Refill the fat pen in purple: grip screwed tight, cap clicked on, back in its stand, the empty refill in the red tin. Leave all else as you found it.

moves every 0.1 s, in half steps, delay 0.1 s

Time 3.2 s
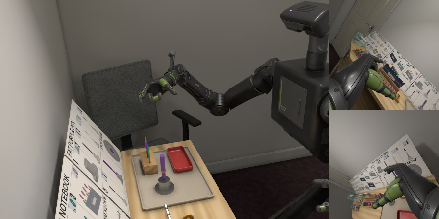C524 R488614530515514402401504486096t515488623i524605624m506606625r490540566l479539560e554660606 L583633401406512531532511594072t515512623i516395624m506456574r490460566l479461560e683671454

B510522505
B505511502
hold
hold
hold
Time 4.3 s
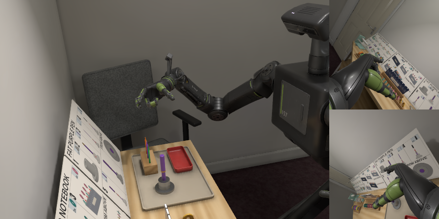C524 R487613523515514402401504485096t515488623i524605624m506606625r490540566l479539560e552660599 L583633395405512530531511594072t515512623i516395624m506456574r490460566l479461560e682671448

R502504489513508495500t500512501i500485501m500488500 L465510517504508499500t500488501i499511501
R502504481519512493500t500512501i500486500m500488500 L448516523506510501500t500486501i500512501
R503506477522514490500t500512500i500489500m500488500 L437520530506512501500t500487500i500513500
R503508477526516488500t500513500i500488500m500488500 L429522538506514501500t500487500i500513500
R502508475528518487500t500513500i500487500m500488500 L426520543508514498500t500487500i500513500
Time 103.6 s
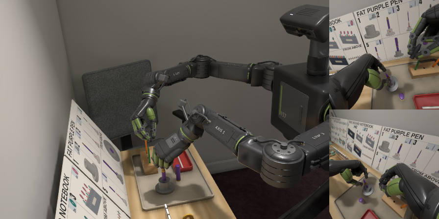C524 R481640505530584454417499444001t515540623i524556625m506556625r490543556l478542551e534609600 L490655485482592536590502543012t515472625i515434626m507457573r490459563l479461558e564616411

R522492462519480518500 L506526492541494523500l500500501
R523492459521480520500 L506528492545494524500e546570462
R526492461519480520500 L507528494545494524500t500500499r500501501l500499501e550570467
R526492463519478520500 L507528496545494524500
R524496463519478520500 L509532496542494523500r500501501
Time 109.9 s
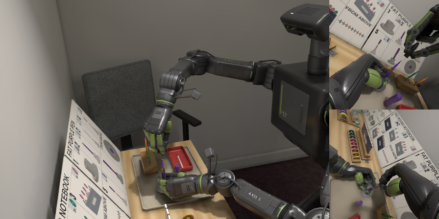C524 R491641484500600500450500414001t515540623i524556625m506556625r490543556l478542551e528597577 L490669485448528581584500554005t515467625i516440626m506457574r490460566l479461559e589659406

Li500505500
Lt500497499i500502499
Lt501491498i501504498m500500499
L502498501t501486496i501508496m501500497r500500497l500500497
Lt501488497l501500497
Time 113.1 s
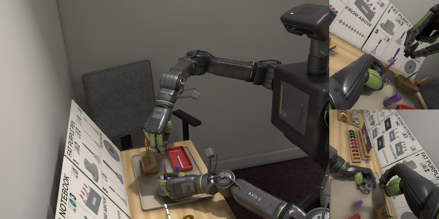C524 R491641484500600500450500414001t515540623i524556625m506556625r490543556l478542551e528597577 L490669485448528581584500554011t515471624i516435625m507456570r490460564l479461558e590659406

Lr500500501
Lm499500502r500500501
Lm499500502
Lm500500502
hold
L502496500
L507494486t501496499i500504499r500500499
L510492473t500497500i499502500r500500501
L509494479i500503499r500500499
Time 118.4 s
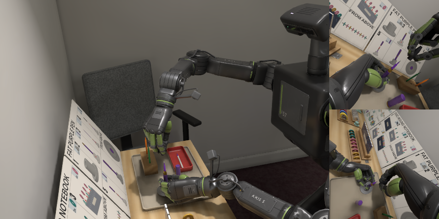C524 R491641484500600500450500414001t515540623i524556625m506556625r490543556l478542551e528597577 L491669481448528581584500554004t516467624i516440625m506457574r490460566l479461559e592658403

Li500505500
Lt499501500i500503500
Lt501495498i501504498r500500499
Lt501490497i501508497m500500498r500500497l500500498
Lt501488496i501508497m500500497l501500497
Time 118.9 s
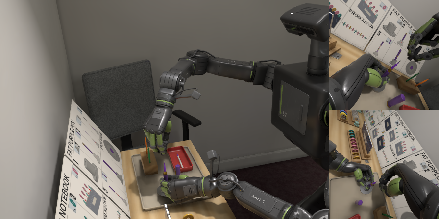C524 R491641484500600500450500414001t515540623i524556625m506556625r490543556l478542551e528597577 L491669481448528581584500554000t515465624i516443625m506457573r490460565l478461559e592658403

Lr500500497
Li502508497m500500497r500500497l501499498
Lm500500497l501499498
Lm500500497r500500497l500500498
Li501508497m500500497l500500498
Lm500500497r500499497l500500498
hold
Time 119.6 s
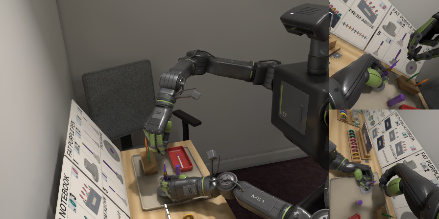C524 R491641484500600500450500414001t515540623i524556625m506556625r490543556l478542551e528597577 L491669481448528581584500554000t515464624i517444625m506457567r490460560l479460554e592658403

Lt501490497m500500497r500499497l500499498
Lt501493498i501506498r500500499
Lt500498499i500502499m500500501l501500500
Lt500501500i500499500r500500502l500501501
Lt500503500i500497500
Lt500504500i500495500r500500501
Lt500507500i499492500m500500502r500500502l500500502
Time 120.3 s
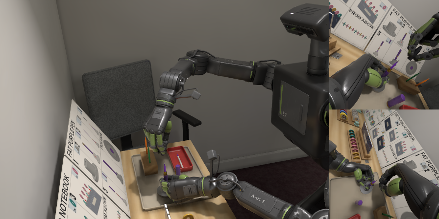C524 R491641484500600500450500414001t515540623i524556625m506556625r490543556l478542551e528597577 L491669481448528581584500554003t515467624i517442625m506456566r490459559l478460553e592658403

Lm500502504
Lm500502504l501501505
Lm500501504r500500502
Li499499500r500500502l501501504
Lr500500502
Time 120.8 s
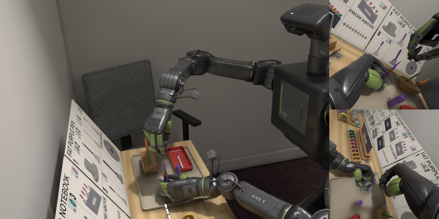C524 R491641484500600500450500414001t515540623i524556625m506556625r490543556l478542551e528597577 L491669481448528581584500554012t515473624i516434625m506458572r490459562l479461558e592658403

Lm500499501r500500502
Lm500499501r500500502
Lr500500502
Lm500499502r500500502
Lt500497500i500503500
L502498500t500496499m500499501
Lt500496500
Lt499496500i500504500
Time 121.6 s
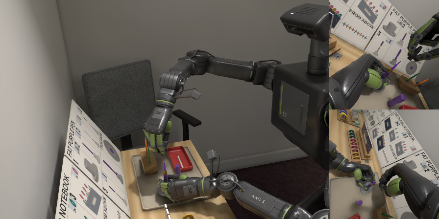C524 R491641484500600500450500414001t515540623i524556625m506556625r490543556l478542551e528597577 L491669481448528581584500554009t515470624i515436625m507457574r490460566l479461559e592658403

hold
Lt500497500i501504500
Lt500497500i500504500
Lt500496500i500504500
Lt500501500i500504500
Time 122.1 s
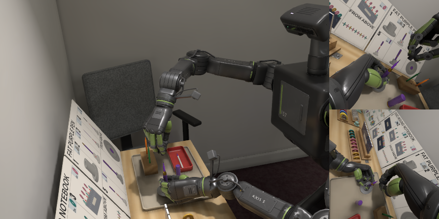C524 R491641484500600500450500414001t515540623i524556625m506556625r490543556l478542551e528597577 L491669481448528581584500554003t515466624i516441625m507456574r490460566l479461559e592658403

Lt500499500i500501500
Lt501495498i501504498r500500499
Lt501489497i501507497m500500497r500500497l500499498
Lt501489497i501508497l501500497
Lm500500497r500500497l501499497
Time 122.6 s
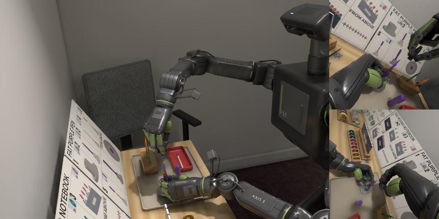C524 R491641484500600500450500414001t515540623i524556625m506556625r490543556l478542551e528597577 L491669481448528581584500554000t515465624i516443625m507456572r490460564l479461558e592658403

Lm500500497r500500497l501499497
Lm500500497r500500497
Lm500500497r500500497l500500498
Lm500500497r500500497l500500498
hold
Lm500500497r500499497l500499498
hold
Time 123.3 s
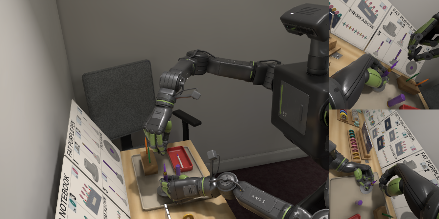C524 R491641484500600500450500414001t515540623i524556625m506556625r490543556l478542551e528597577 L491669481448528581584500554000t515465624i516443625m507456566r490459558l479460552e592658403

Lt501494498i501505498r500499499
Lt500498499i500502499m500500501r500500501
Lt500501500i500499500r500501501l500501501
Lt500503500i500497500r500501501
L502498500t500505500i499495500
Lt500506500i499492500m500500502r500500502l501501502
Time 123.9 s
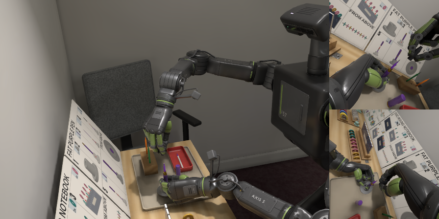C524 R491641484500600500450500414001t515540623i524556625m506556625r490543556l478542551e528597577 L491669481448528581584500554004t515467624i516441625m507456566r491460558l478460553e592658403

Li499494501m500499504r499499504l501502503
Lr499499504l500501505
Lm499499503r500500504
Lm499500502r500500503l500499503
Lm499500502
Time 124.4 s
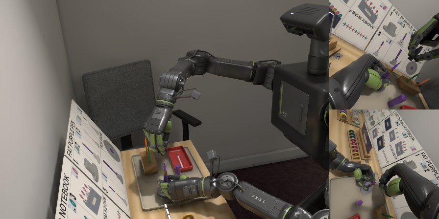C524 R491641484500600500450500414001t515540623i524556625m506556625r490543556l478542551e528597577 L491669481448528581584500554014t515473624i515434626m506455571r490459564l478461558e592658403

Lm500500502r500500502l501500502
Lm500500502
hold
Lm500501501
Li500501500m500501502
L504498501t500496499i500505499m500501500l500499499
L506498499t500498500i500502500m500500501l500499500
L506498499t500496499i500504499m500500499l500500499
Lt500500501i500499500m500500501l500500501
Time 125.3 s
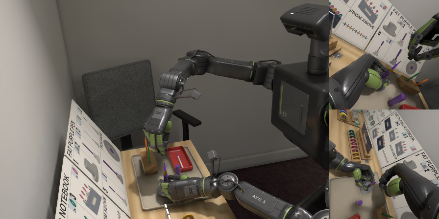C524 R491641484500600500450500414001t515540623i524556625m506556625r490543556l478542551e528597577 L492669481448528581584500554009t515471624i515436625m506457574r490459566l479461559e593658403

Lt500498500i500504499m500500499l500500499
Lt500494499i501507499m500500498r500500498l500499498
Lt500496500i500503500m500500501r500500501l501500500
Li500502501l500500501
Lt500501500i500499500m500500502r500500501
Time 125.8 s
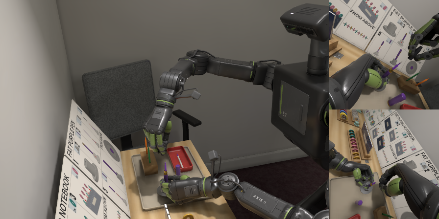C524 R491641484500600500450500414001t515540623i524556625m506556625r490543556l478542551e528597577 L492669481448528581584500554004t515467624i516440625m506457573r490459565l479461559e593658403

Lt501497499i501505499m500500498r500500498l500500499
Lt501493497i501507497m500500497r500500497l501500497
Lm500500497r500500497
Lt500492498i501507498m500500497r500500497l501499497
Lm500500497r500500497
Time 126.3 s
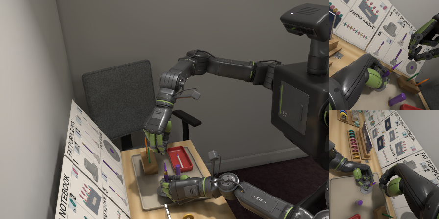C524 R491641484500600500450500414001t515540623i524556625m506556625r490543556l478542551e528597577 L492669481448528581584500554002t516466623i516442624m506456572r490459563l479461557e593658403

Lm500500497r500500497l500500498
Lm500500497r500500497l500500498
hold
Lt501492498i501508497m500500497r500499497l500499498
hold
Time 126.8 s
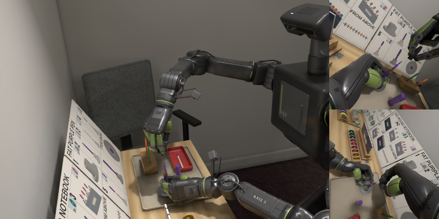C524 R491641484500600500450500414001t515540623i524556625m506556625r490543556l478542551e528597577 L492669481448528581584500554002t515466624i516442625m507456567r490460559l479460554e593658403

Lt501489497i502511496m500500497l500499498
Lt502479492i503519492m500499498r499499499
Lt503472488i505526487
Li505527487m500499499r499499499
Lt504473488m500500499r500499499
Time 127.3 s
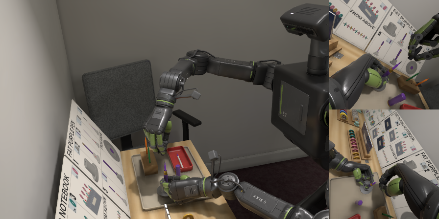C524 R491641484500600500450500414001t515540623i524556625m506556625r490543556l478542551e528597577 L492669481448528581584500554001t515464623i516442624m507455564r490458557l478459552e593658403

hold
Lm500500499
Lt505467484i506531483
L502498501t507457474i509541472
L505498503t507456472i509542470
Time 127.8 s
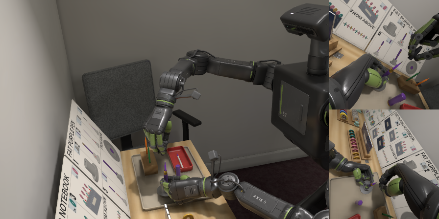C524 R491641484500600500450500414001t515540623i524556625m506556625r490543556l478542551e528597577 L492669481448528581584500554000t515464623i516443625m507455563r490457556l478459551e593658403

L507498504t507455471i510543469
Lt508456472
Lt508459474i511546467
L502498501t507462476i511549465l500499499
hold
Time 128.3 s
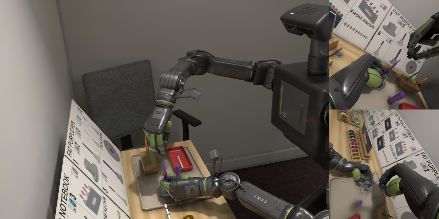C524 R491641484500600500450500414001t515540623i524556625m506556625r490543556l478542551e528597577 L493669481448528581584500554000t515459622i516438625m507455563r490457556l478459551e593658403

hold
R503500495
R506504490
R507508486
R507510486
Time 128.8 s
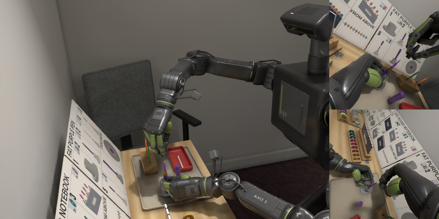C524 R492642482500600500450500414001t515540623i524556625m506556625r490543556l478542551e528597576 L493669481448528581584500554000t515459622i516438625m507455563r490457556l478458551e593658403

R504518491
R503528495e499504494
R502532500e497510497
R502530500e498512499
R502530501500500500500e498514500 Lt508463477i512550465
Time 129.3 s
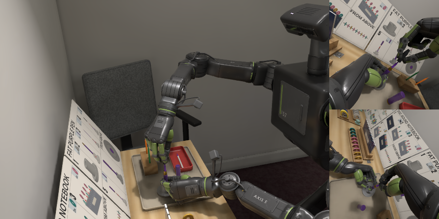C524 R492648480500600500450500414001t515540623i524556625m506556625r490543556l478542551e527599575 L493669481448528581584500554000t515459622i516438625m507455563r490457556l478458551e593658403

R502530501
R500522502
R500514502
R502510501
R502510501
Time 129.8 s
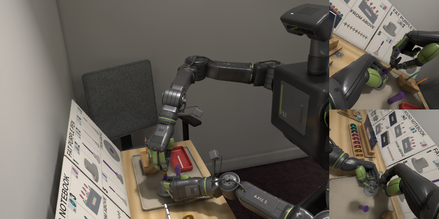C524 R492655480500600499450500414002t515539623i524556625m506556625r490543556l478542551e527602575 L493669481448528581584500554000t515459622i515438625m507455563r490457556l478458551e593658403

hold
hold
Lt507464478i513550464
hold
R502508501502502500500
R502508501502516500500
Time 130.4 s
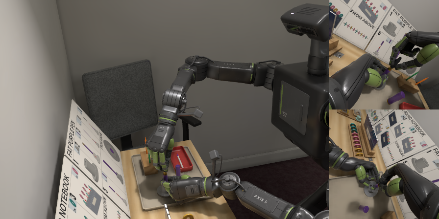C524 R492655480500600499449499414002t515539623i524556625m506556625r490543556l478542551e527602574 L493669481448528581584500554000t515459622i515438625m507455563r490457556l478458551e593658403

R503508503502532500500
R503510503501556498500e496510484
R502510501501578498500e493528471
R502510500501594498500e495512444
R502510500502604500500e500492422
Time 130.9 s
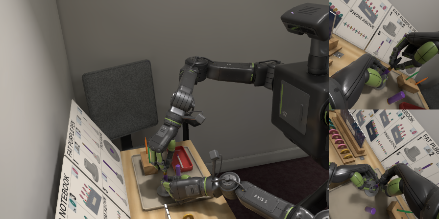C524 R492655480500600499415500447002t514539623i524556625m507556625r490543556l478542551e526603568 L493669481448528581584500554000t515459622i515438625m507455563r490457556l478458551e593658403

R502508500502610500500t504513496e504492404
R500504500502614500500e510496397
R500504500502614500500
R502504501502612500500t505513496i498492497m499497499
R504504501500606500500 Lt506465479
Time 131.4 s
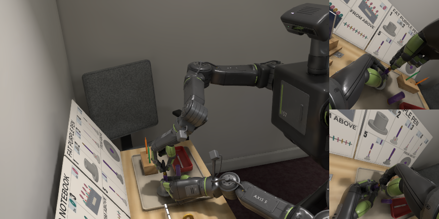C524 R492656479500600499411501545001t513539623i524557625m506554624r490543556l478542551e529602542 L493669481448528581584500554000t515458622i515438625m507455563r490457556l478458551e593658403

R502502501500596500500
R502502501502586500500
R502502501500568500500
R502502501500548500500t505510496i498493497
R503498503500516500500t502504499i499497499m500499500
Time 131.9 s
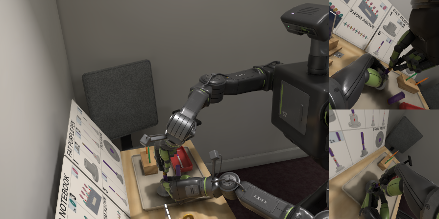C524 R492656479500600499467501594000t513540623i524557625m505553624r490543556l478542551e539607521 L493669481448528581584500554000t515459622i515438625m507455563r490457556l478458551e593658403

R503494503500482500500t500499500i500501500m500501500 Li512551463
R501490504500450500500t499497500i500502500m500503500
R503494503500426500500t499495500i500504500m500505500
R503496503500412500500t501492500i500506499m500510500r500499502l500499503e465470587
R502498501500400500500t502493501i499505500m501510501r500498506
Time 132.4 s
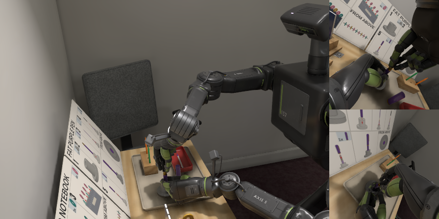C524 R492656479500600500434500575008t513536623i525561626m505557624r490543556l478542551e531602536 L493669481448528581584500554000t515459622i516438625m507455563r490457556l478458551e593658403

R502498501500392500500i499503500m501506501r500499505l501498506
R502498501500390500500
R502496501500390500500t501503500i500499500r500499505l501499505
R504498501500390500500t501508498i500497499m500498499r500499503l500500502
R504498501498394500500t500505500i500495500m500495500r500499504l500500502
